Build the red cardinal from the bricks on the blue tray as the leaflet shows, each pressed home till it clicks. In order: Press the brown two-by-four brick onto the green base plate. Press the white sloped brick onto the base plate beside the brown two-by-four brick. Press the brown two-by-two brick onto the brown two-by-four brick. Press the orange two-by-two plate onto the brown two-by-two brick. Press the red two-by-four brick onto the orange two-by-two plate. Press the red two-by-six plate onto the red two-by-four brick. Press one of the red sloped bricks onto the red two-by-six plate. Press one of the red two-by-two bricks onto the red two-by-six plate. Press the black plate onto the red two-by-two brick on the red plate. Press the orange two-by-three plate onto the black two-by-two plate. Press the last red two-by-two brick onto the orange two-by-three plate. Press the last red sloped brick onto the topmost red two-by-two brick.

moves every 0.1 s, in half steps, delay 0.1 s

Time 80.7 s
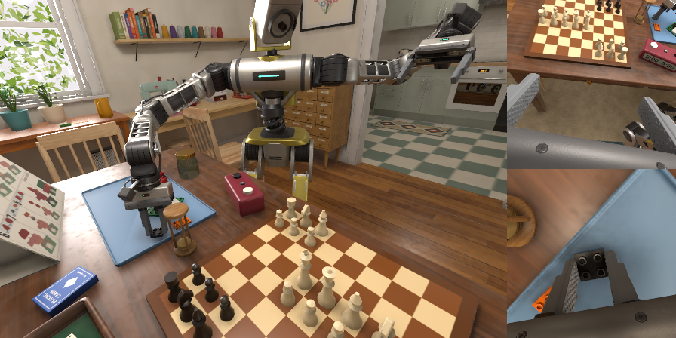C526 R425605375503598480401500485031e406544455 L604524410437561451441505581110e638526500

R497416513500502500500e478458509
R494418532500506500500
R489428554500512500500
R486442571502514499500
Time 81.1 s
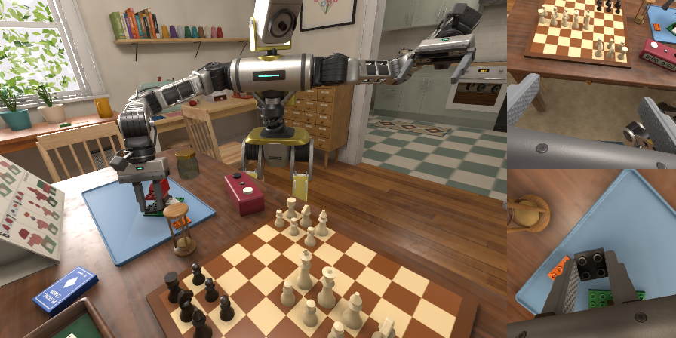C526 R424588380502598479401500488031e401536458 L604524410437561451441505581110e638526500

R484454581502516499500
R482466589502518499500
R482474591502518499500
R482488591502518499500
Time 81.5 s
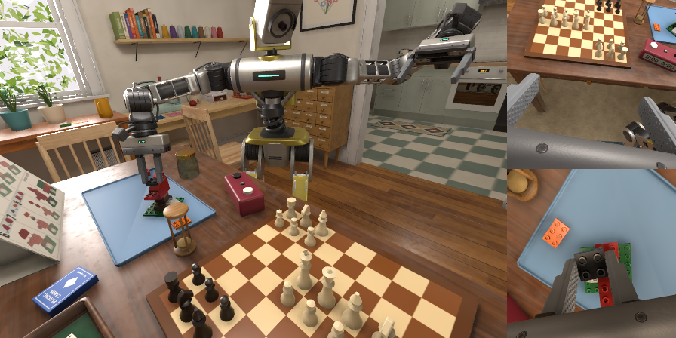C526 R421578398500598479400500501031e392531473 L604524410437561451441505581110e638526500

R484502581500516500500
R490522552502510499500
R496534520502504499500
R500526504
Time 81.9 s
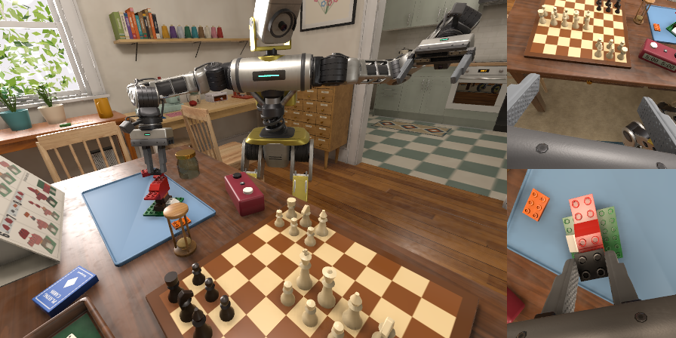C526 R418580412498598479401500510031e387529488 L604524410437561451441505581110e638526500

hold
R500502500
hold
hold
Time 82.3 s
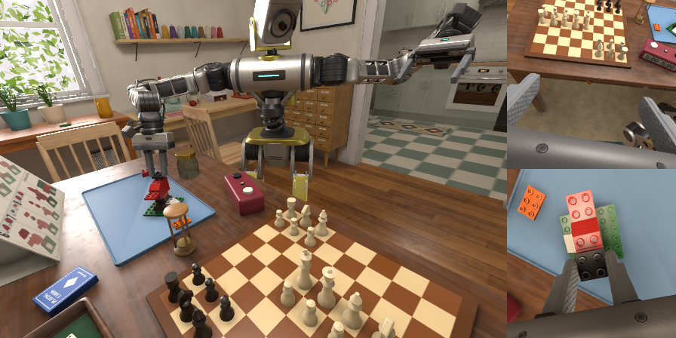C526 R418582412498598479401500510031e387530488 L604524410437561451441505581110e638526500

hold
R500502500
R499504498
R499506498
R502508499
R502512499
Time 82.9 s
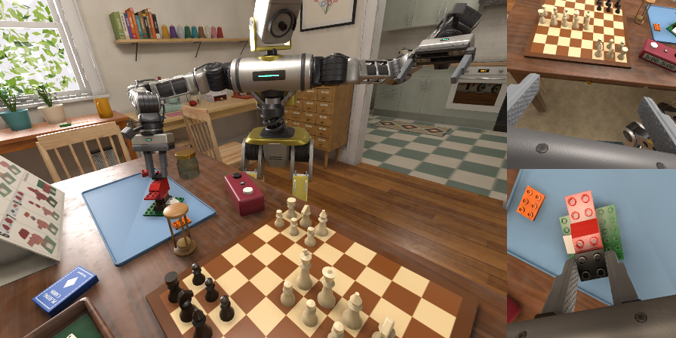C526 R418583412498598479401500510031e387530488 L604524410437561451441505581110e638526500

R499518498
R499528498
R499534498503500501500
R499534498
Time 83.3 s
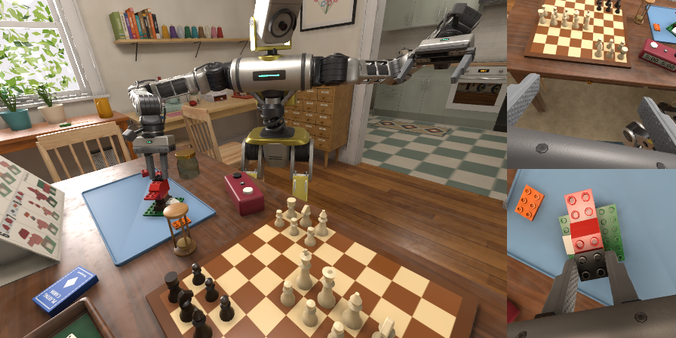C526 R418585412498598479401500510031e387531488 L605524411437561451441505581110e638526500

R499532498
R499522498
R500514500502500499500
R500512500
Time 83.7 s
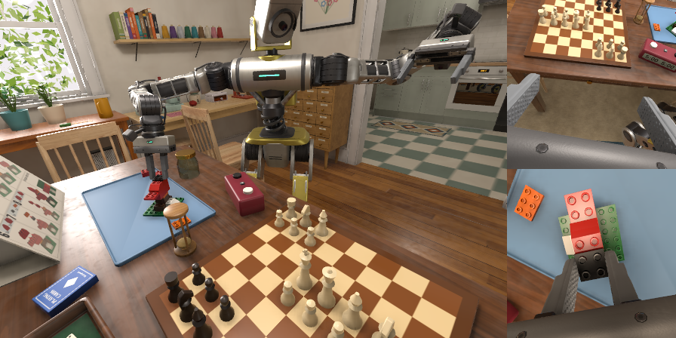C526 R418585412497598479401499511031e387531488 L605525411437561451441505581110e638526500

hold
hold
R499512498502500499513
hold
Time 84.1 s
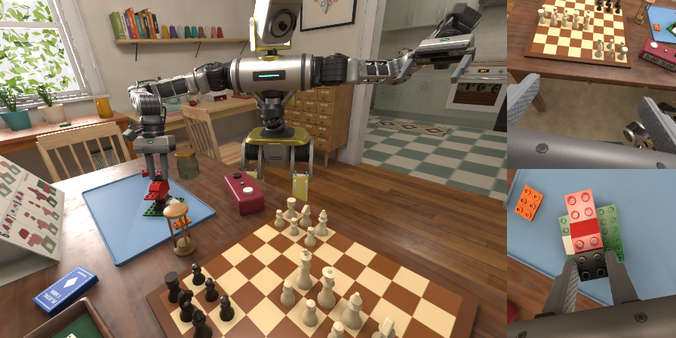C526 R418585412497598479401500511031e387531488 L605524410437561451441505581110e638526500

hold
hold
R501494502
R500472500500502500500
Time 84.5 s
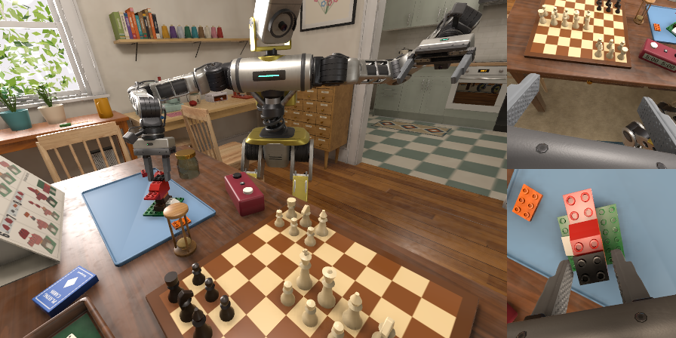C526 R418586412498598480401500510044e387531487 L604524410437561451441505581110e638526500

R504452494498504501500
R514458478496516500500
R524476462492530502500
R528492453490536503500
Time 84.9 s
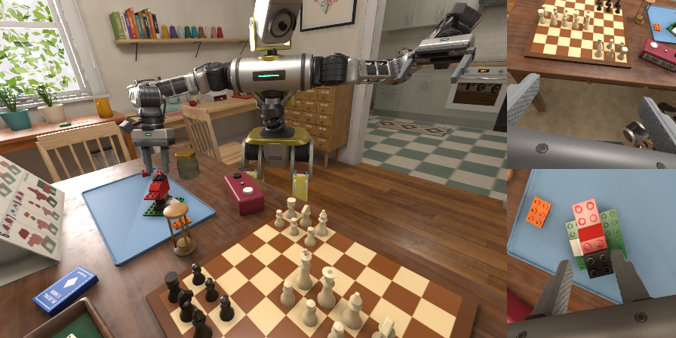C526 R420578409496597478402500519044e387530485 L604524410437561451441505581110e638526500

R529504455490536503500e520508446
R529510455491536504500
R529512455489536505500
R527516455491536504500
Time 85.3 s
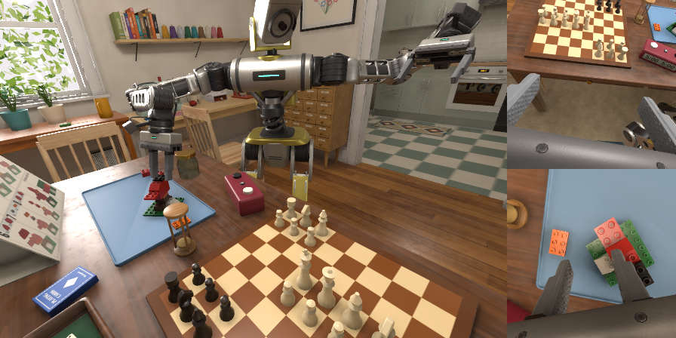C526 R426579399486595473411500546044e392532473 L604524410437561451441505581110e638526500

R527522455491536504500
R529534455492536506500
R528548457493536508500
R521568465494528505500
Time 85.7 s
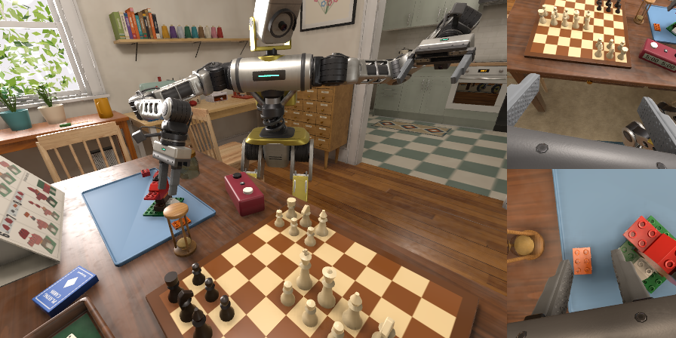C526 R433585389474593473427500568044e400537461 L604524410437561451441505581110e638526500

R514586478495516503500
R506580490496508502500
R502560499
R500530500
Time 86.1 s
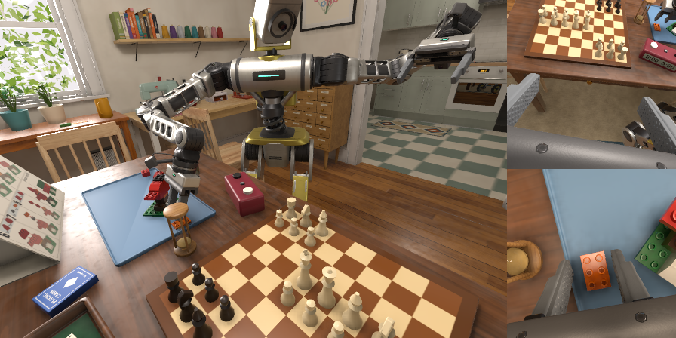C526 R435602384469591474436500577044e407545455 L604524410437561451441505581110e638526500

R500510500
hold
hold
R500508500500500500494
R500516500
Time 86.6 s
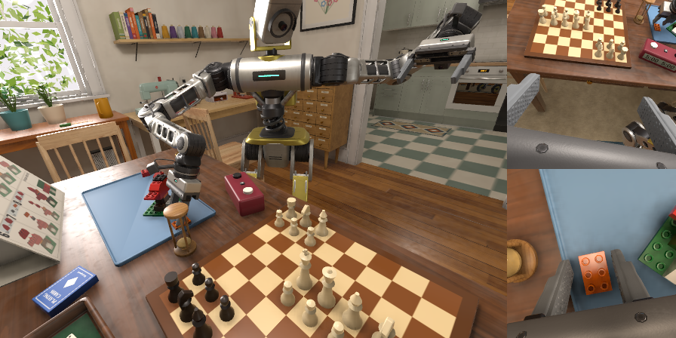C526 R435604384469591474435500576044e408547455 L604524410437561451441505581110e638526500

R501518502
R500516500
R500510500
hold
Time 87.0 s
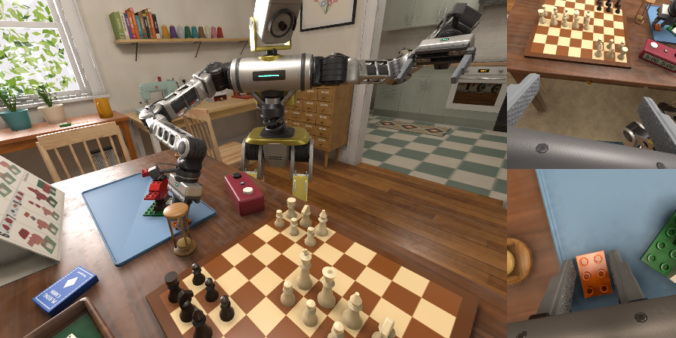C526 R435608385469591474435500576038e408548455 L604524410437561451441505581110e638526500

hold
hold
R500500500500500500462
hold
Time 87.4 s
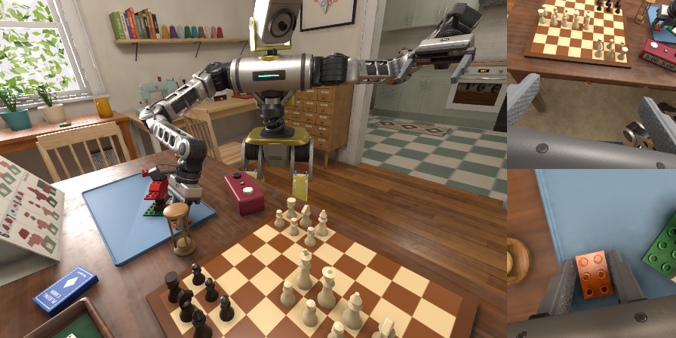C526 R435608385469591474435500576037e408548456 L604524410437561451441505581110e638526500

hold
hold
R500486500
R500462500
R496436502500496500500
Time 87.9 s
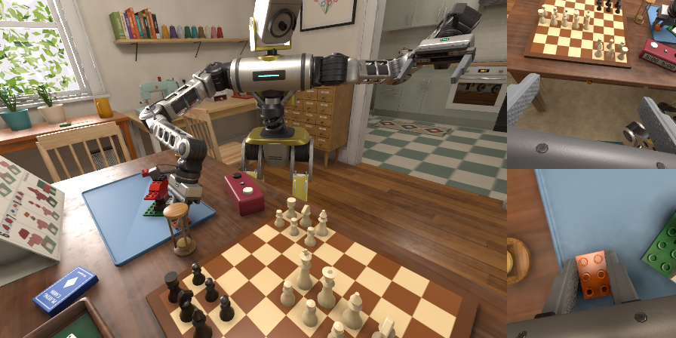C526 R435607385469591474435500576031e408548455 L604524410437561451441505581110e638526500

R495414507502492499500e478460504
R487410520502486499500e468454516
R478422533500474500500e456458537
R474442542500466500500
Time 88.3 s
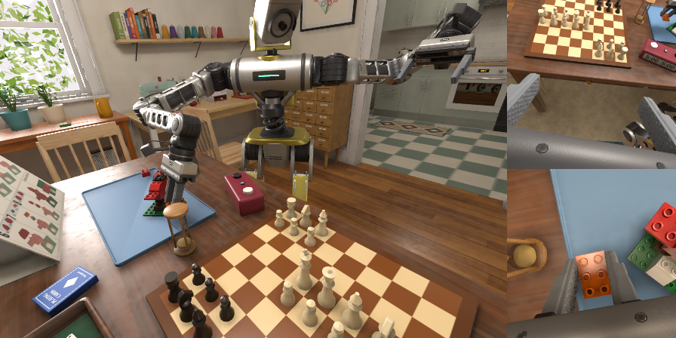C526 R434590387471591472431500572031e403540457 L604524410437561451441505581110e638526500

R471458545500464500500
R470468544500464500500
R470474544500464500500
R472476543500464500500
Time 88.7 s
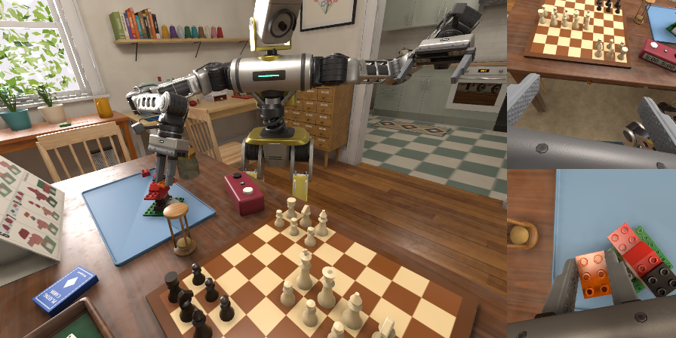C526 R428579396479591465414500551031e393534471 L604524410437561451441505581110e638526500

R473480545501464502500
R471488545503464501500
R470494544502464499500
R477508534499472498500
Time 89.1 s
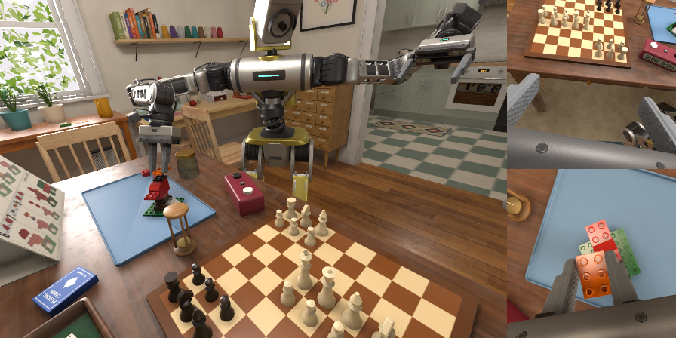C526 R421575406489591461403499526031e387529487 L604524410437561451441505581110e638526500

R486530522500484500500
R494534510500492500500
R499518503
R500504500
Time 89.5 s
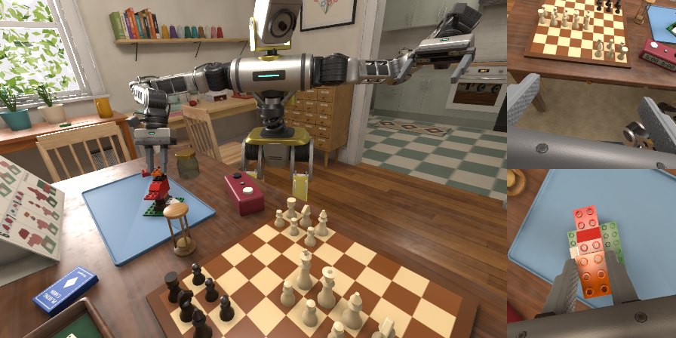C526 R418580411496591460401500511031e385528497 L604524410437561451441505581110e638526500

hold
hold
R500502500
R502504499
R502508499
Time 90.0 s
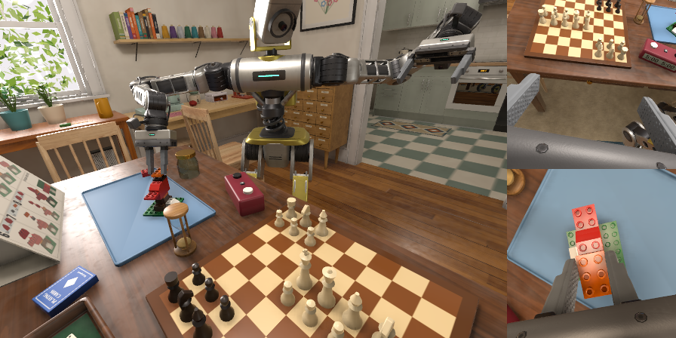C526 R418580411496591459401500511031e385528497 L604524410437561451441505581110e638526500

R500510500
R500512500
R500518500503500501500
R500528500
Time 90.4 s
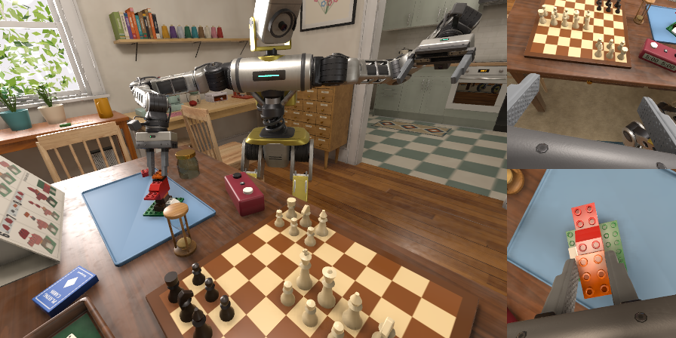C526 R418582411496591459401500511031e385528497 L604524410437561451441505581110e638526500

R499534498504500500500
R499534498
hold
R500524500504500498500
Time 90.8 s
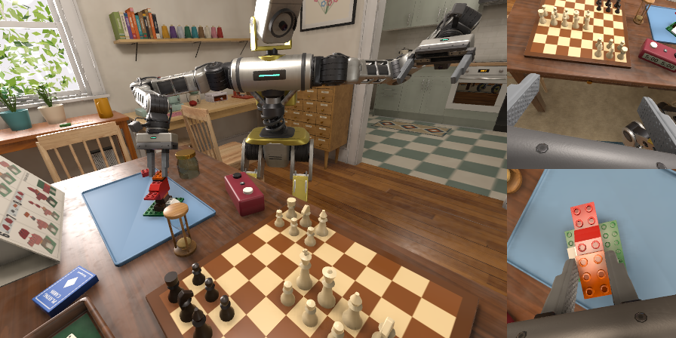C526 R418582411495591459401499511031e385529496 L605524411437561451441505581110e638526500

R500514500
R500512500
R500512500501500497500
hold
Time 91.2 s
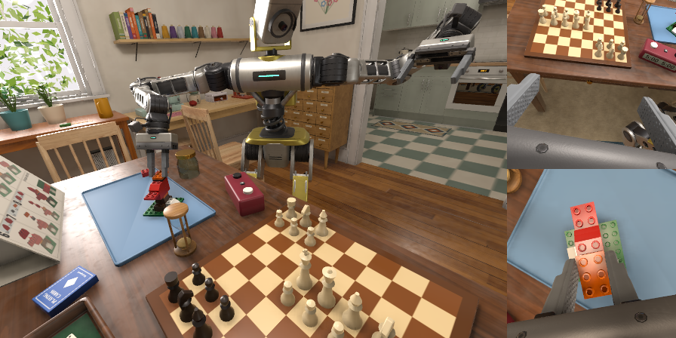C526 R418583411495591460401499511031e385529496 L605524410437561451441505581110e638526500

hold
R500512500502500499513
hold
hold
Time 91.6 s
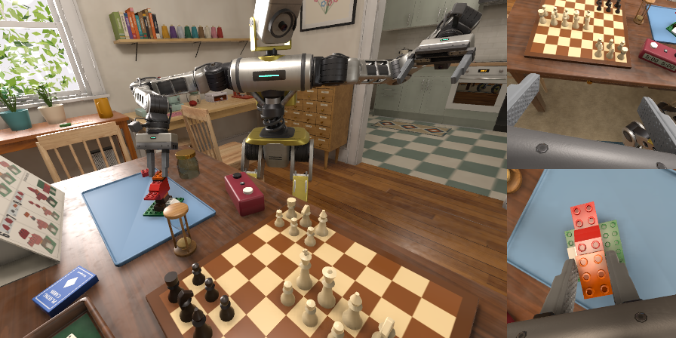C526 R418583412495592460401499511044e385529496 L604524410437561451441505581110e638526500

hold
R500494500
R500476500
R495456504500502500500
